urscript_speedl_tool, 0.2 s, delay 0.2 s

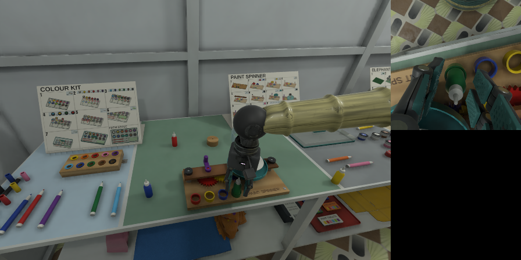R 136 441 363, -1 100 0, -94 -1 34, 43. Base. Camera 1305, 0 54 84, 100 0 0

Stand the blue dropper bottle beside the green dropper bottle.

speedl(in_tool([0.005, 0.002, -0.086, -0.01, -0.01, 0.02]), a=5)
rq_move(158)
set_base([0.000, 0.000, 0.00])
